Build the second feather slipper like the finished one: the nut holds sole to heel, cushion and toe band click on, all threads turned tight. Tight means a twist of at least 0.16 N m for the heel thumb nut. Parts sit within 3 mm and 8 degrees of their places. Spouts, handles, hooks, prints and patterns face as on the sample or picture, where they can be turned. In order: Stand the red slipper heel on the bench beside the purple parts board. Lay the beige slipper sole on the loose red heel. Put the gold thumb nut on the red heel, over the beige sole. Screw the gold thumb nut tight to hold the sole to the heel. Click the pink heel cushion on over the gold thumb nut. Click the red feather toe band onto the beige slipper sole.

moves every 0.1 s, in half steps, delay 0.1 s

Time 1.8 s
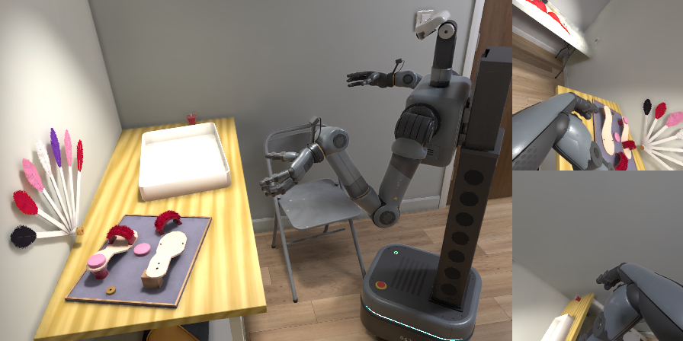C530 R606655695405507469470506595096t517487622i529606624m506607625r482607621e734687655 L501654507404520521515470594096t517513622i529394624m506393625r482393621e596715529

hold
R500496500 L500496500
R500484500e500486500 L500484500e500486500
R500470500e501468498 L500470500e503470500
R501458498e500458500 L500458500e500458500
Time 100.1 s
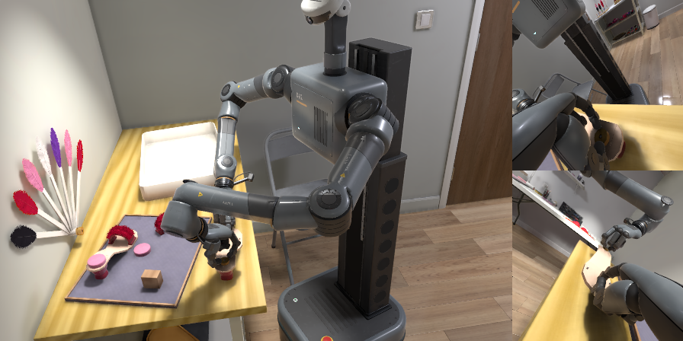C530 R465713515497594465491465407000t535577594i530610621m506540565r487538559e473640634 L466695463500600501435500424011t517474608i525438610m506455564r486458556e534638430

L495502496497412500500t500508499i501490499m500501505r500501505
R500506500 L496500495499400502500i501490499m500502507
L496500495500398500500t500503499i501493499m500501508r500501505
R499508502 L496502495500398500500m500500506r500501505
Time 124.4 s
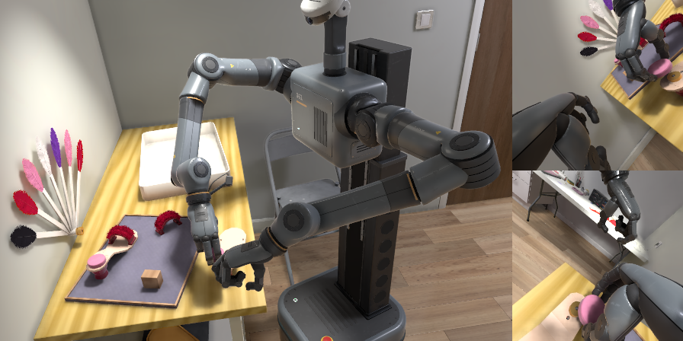C530 R460686457500600500514500401044t516514624i526574625m506573625r487542556e459592556 L479674414477595481597522491022t517480608i526427609m506456574r487460566e600607422

R526518505
R519518504501500498500
R510514503
R504508501
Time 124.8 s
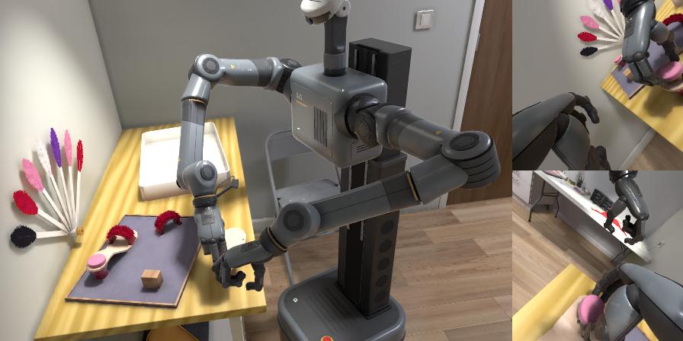C530 R464689458501600501514501401044t516514624i526574625m506573625r487542556e459592554 L479674414477595481597522491022t517480608i526427609m506456574r487460566e600607422

hold
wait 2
R502500501
R502504501t503516498r500501500
R500506500
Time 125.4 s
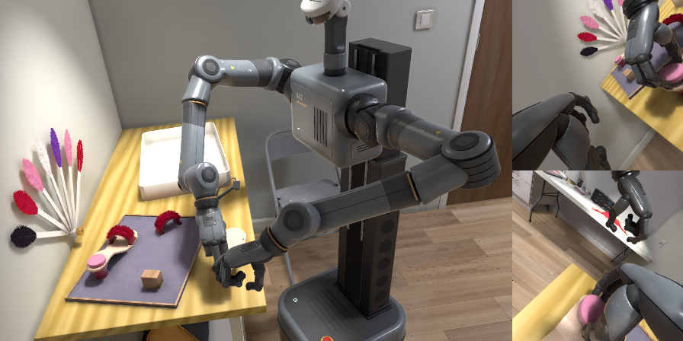C530 R465690458502600501514501401044t516514624i526574625m506573625r487542556e459593554 L479674414477595481597522491022t517480608i526427609m506456574r487460566e600607422

R500508500
R500508500
R500506500
R500504500
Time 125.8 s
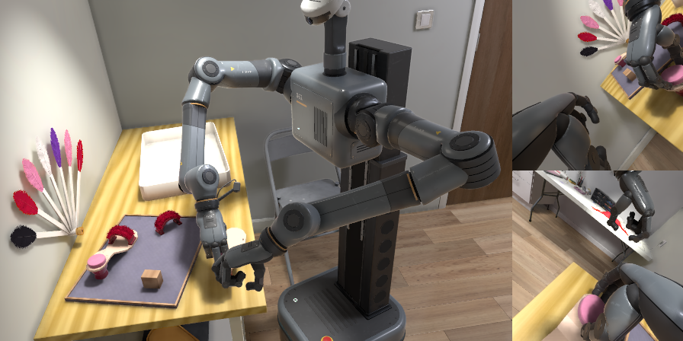C530 R465692458502600501514501401044t518513624i526574625m506573625r486543556e459594554 L479674414477595481597522491022t517480608i526427609m506456574r487460566e600607422

Rt500516498m500493498
hold
hold
Rt501508499i500496499m500496499
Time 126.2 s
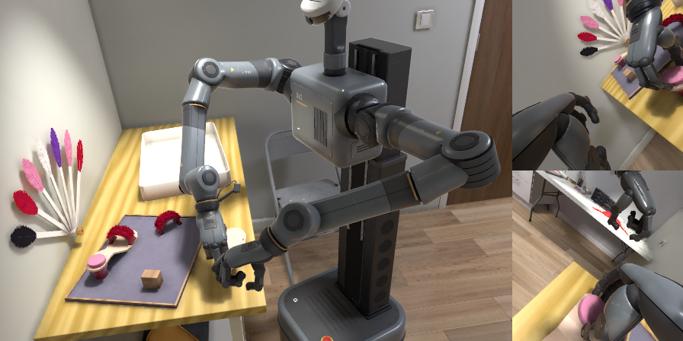C530 R465693458501600501514501401044t517513624i526574625m506573625r486543556e459595554 L479674414477595481597522491022t517480608i526427609m506456574r487460566e600607422

Rt501500500i500501500m500499500
R500500500502502501500t501499500m500501500
Rt500499500i500502500m500502500
Rt500498500i500502500m500503500
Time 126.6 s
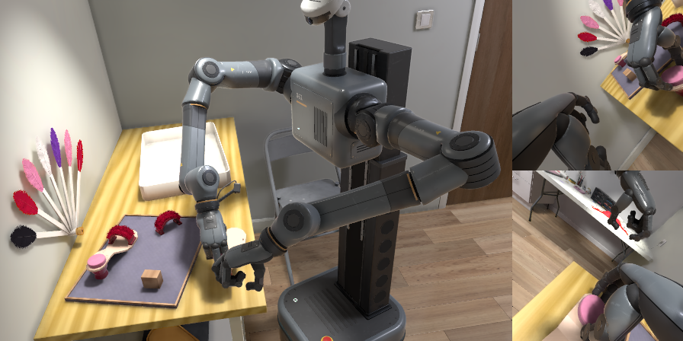C530 R465693458501600502514501401047t518512624i526576625m506574625r486543556e459594553 L479674414477595481597522491022t517480608i526427609m506456574r487460566e600607422

R502498501t500498500i500503500m500503500
R500484503t500493500i501509500m500510500r500499504
R498470506t499496500r500498506
R496476525t499499500r500497507
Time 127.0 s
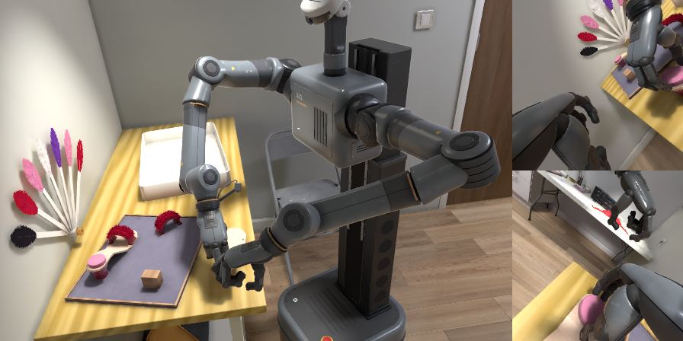C530 R465691458501600502513502401053t518509624i527580625m506578625r486543557e460593553 L479674414477595481597522491022t517480608i526427609m506456574r487460566e600607422

R496492545r500498506
R494500548
R494502538r500500503
R497502520
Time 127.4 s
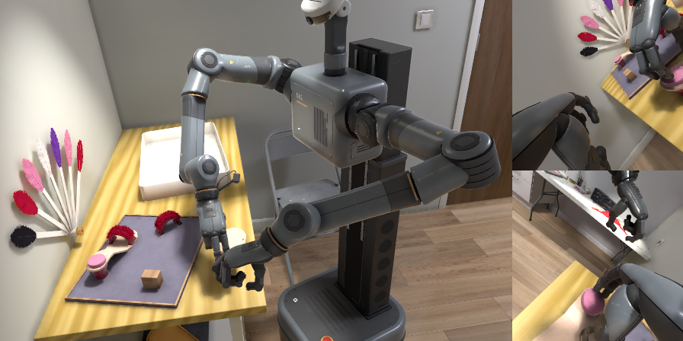C530 R464688466501600501513501401061t517508624i527585625m506585625r487540565e458589560 L479674414477595481597522491022t517480608i526427609m506456574r487460566e600607422

hold
R500500500
hold
hold
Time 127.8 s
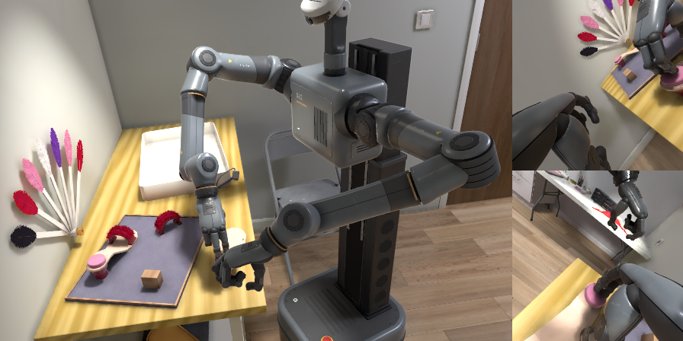C530 R464689468501600502513502401061t517508624i527585625m506585625r487540567e457588562 L479674414477595481597522491022t517480608i526427609m506456574r487460566e600607422

hold
R500502500
R500506500
R502508501
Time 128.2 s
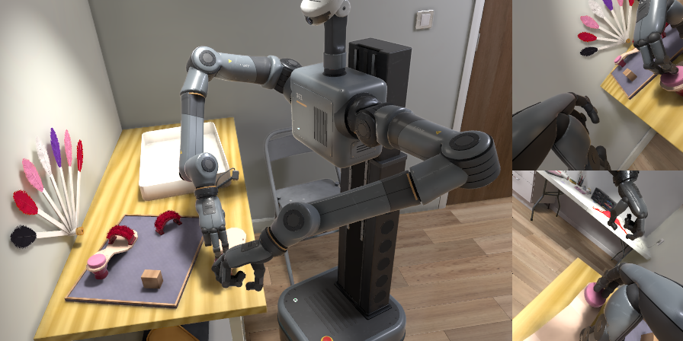C530 R464689469501600502513502401061t517508624i527585625m506585625r487540567e457588562 L479674414477595481597522491022t517480608i526427609m506456574r487460566e600607422

R500510503
R499512504
R499516504
R499518504i500499500m500501501
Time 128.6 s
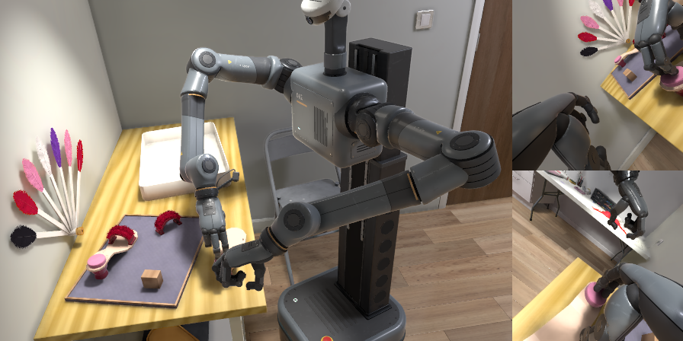C530 R464689469501600501513501401061t517508624i527586625m506585624r487540567e457589563 L479674414477595481597522491022t517480608i526427609m506456574r487460566e600607422

R499522504
R501524506
R500528507
R500532507506500499500m500502502
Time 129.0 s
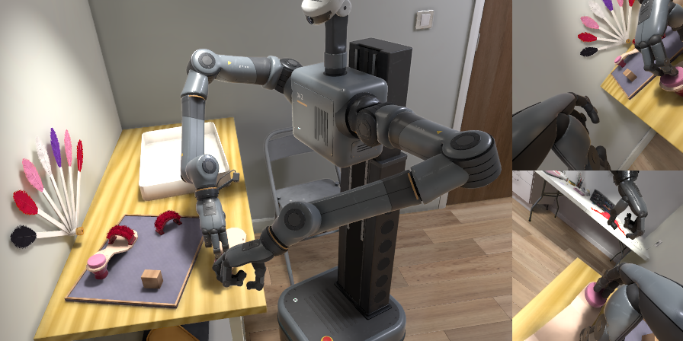C530 R464690468501600499513499401061t517508624i527585625m506584624r487540567e456591563 L480674414476595481597522491022t517480608i526427609m506456574r487460566e600607422

R500536507
R498540509
R498544509
R498546509511500498500m500503503
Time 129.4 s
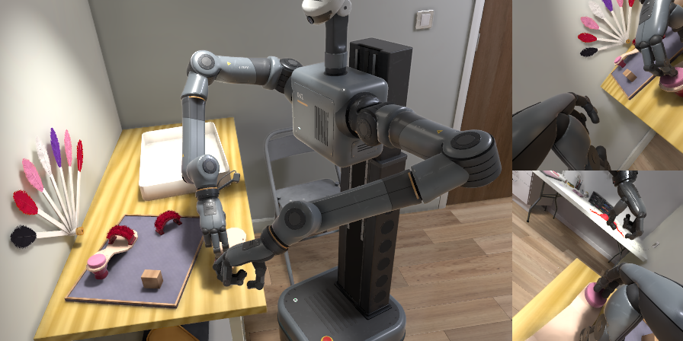C530 R464690468501600497513497401060t517508624i527585624m506584623r487540567e455592565 L480674414476595481597522491022t517480608i526427609m506456574r487460566e600607422

R495504496501500498500
hold
hold
Rm500501500
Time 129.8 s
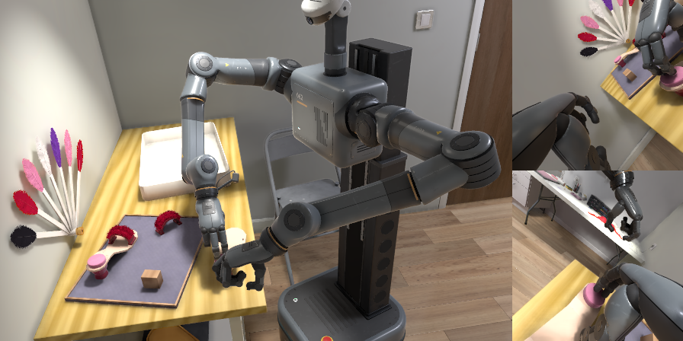C530 R463690468502600494513494401061t517508624i527585625m506586625r487540567e454594567 L479674414477595481597522491022t517480608i526427609m506456574r487460566e600607422

hold
hold
R500490500
R500470500
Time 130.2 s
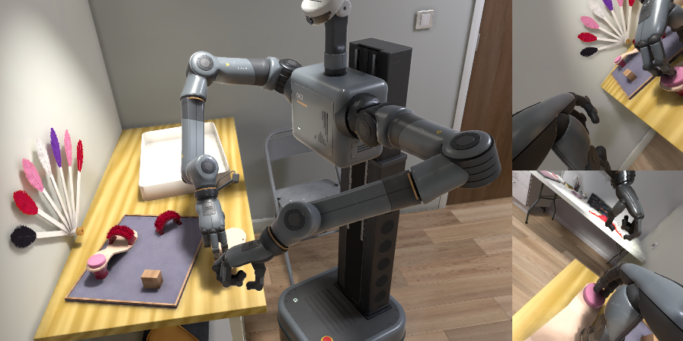C530 R463690468501600495513495401061t517508624i527585625m506586625r487540567e455593566 L479674414477595481597522491022t517480608i526427609m506456574r487460566e600607422

R500444500m500499500
R502430501
R502440501m500499499 L502500501
R500460500
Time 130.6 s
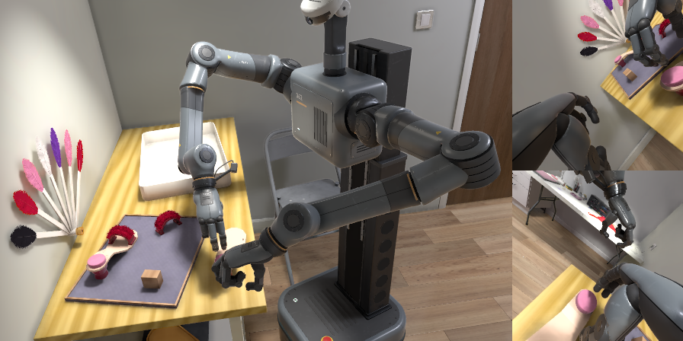C530 R463679468501600496513496401061t517508624i527585625m506586625r487540567e457584567 L479674414477595481597522491022t517480608i526427609m506456574r487460566e600607422

R498480499
hold
hold
hold
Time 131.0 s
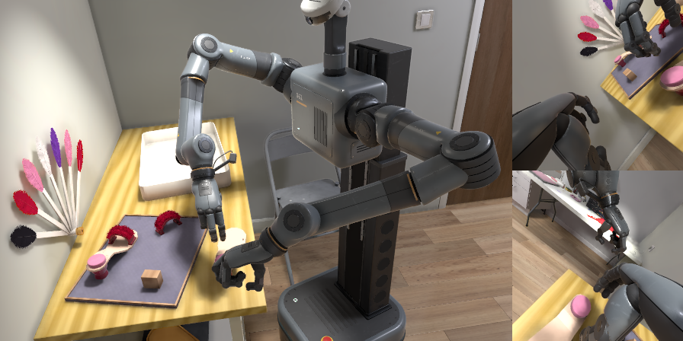C530 R463674468501600497513497401061t517508624i527585625m506585624r487540567e459580568 L479674414477595481597522491022t517480608i526427609m506456574r487460566e600607422

R501500498
R506500492497498500500
R516498482492496501500
R527496471484494501500
R537492458477494500500
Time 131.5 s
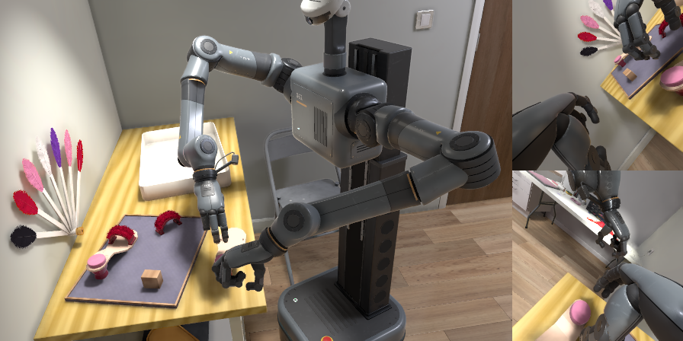C530 R466674465501600492515492401061t517508624i527585625m506585624r487540567e458581567 L479674414477595481597522491022t517480608i526427609m506456574r487460566e600607422

R541486449473494499500
R543476443467496500500
R541464439463500502500
R534454438460506503500e484574505
